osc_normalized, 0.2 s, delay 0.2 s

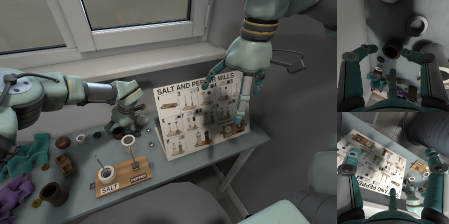R 336 -303 333, 0 0 -100, 0 100 0, 142, tips 0 -82 147, 71 41 147, -71 41 147. L 584 13 60, 25 29 -92, -61 -69 -38, 65, tips 0 28 147, 40 -23 147, -40 -23 147. Base. Head -21 44. Camera 102 -32 585, 67 -26 -70, -36 -93 0

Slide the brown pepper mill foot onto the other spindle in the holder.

[0.000, 0.000, 0.000, 0.000, 0.000, 0.000, -1.00, 0.000, 0.000, 0.000, 0.000, 0.000, 0.000, 0.000, 0.000, 0.000, -0.001, 0.002, -0.052, 0.000, 0.000, 0.000, 0.09, 0.000, 0.000, 0.000, 0.000, 0.000, 0.000, 0.000, 0.000, 0.000, 0.000, 0.000, 0.000, 0.000, 0.000]
